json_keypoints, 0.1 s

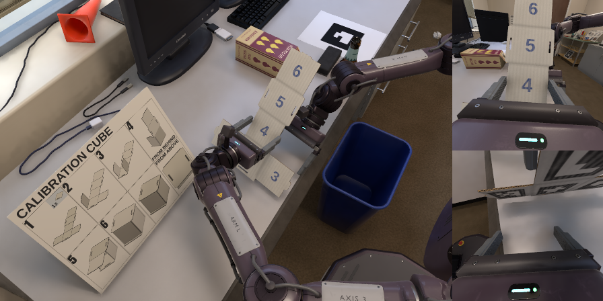R 531 -29 23, 9 74 -67, 99 -13 0, 110. L 598 4 138, -11 -98 -17, -99 11 0, 89. Camera 295 540 926, 36 -44 -82, -79 -62 -1
{"right": {"points": [519.2, -117.5, 103.2, 466.1, -20.4, 23.4, 595.0, -37.4, 22.8]}, "left": {"points": [610.7, 121.6, 158.0, 543.9, 9.9, 137.6, 651.9, -2.0, 138.1]}}

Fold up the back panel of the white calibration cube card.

{"right": {"points": [559.1, -107.6, 101.6, 506.7, -10.3, 21.5, 635.5, -27.9, 21.4]}, "left": {"points": [608.1, 123.2, 149.8, 543.7, 12.1, 130.8, 641.6, -0.7, 131.1]}}
